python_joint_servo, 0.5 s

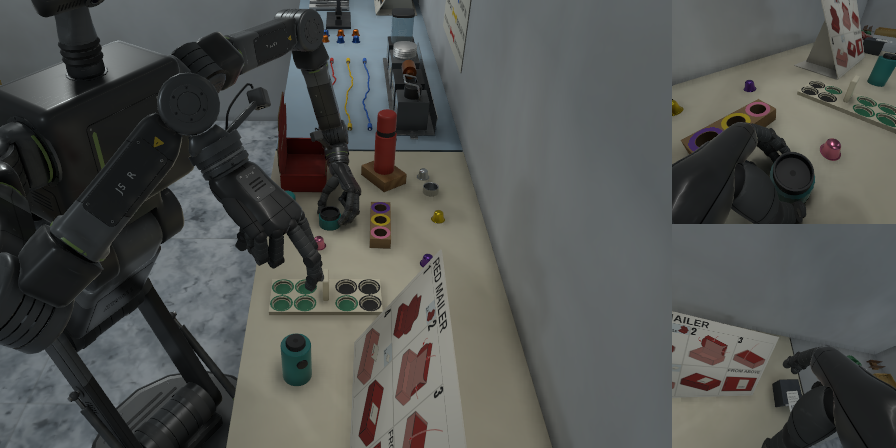R joints 89 29 -53 101 59 -110 55, 495 -123 1257, 0 0 -100, 100 0 0, 96, tips 15 -12 123, 24 105 124, 6 106 125, -10 40 66, -22 39 59. L joints -33 93 -46 84 35 52 72, 176 472 825, -5 -64 -76, -100 8 0, 56, tips 15 -11 125, 24 -83 126, 6 -81 125, -10 -43 56, -22 -42 51. Torso joints 381. Base. Camera 890 -576 1778, -44 66 -61, 83 56 0
right.servo_j([1.559, 0.502, -0.918, 1.757, 1.035, -1.920, 0.968])
right.gripper.move(0.096)
right.move_thumb(0.015, -0.012, 0.123)
right.move_index(0.024, 0.105, 0.124)
right.move_middle(0.006, 0.106, 0.125)
right.move_ring(-0.010, 0.040, 0.066)
right.move_little(-0.022, 0.039, 0.059)
left.servo_j([-0.570, 1.618, -0.803, 1.460, 0.612, 0.899, 1.263])
left.gripper.move(0.056)
left.move_thumb(0.015, -0.011, 0.125)
left.move_index(0.024, -0.083, 0.126)
left.move_middle(0.006, -0.081, 0.125)
left.move_ring(-0.010, -0.043, 0.056)
left.move_little(-0.022, -0.042, 0.051)
torso.move(0.381)
base.move(0.000, 0.000, 0.000)

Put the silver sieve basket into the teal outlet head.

right.move_index(0.023, 0.106, 0.124)
left.servo_j([-0.547, 1.808, -0.863, 1.531, 0.772, 0.887, 1.237])
left.gripper.move(0.061)
left.move_thumb(0.015, -0.008, 0.124)
left.move_index(0.024, -0.084, 0.126)
left.move_middle(0.006, -0.084, 0.125)
left.move_ring(-0.010, -0.040, 0.061)
left.move_little(-0.022, -0.039, 0.055)
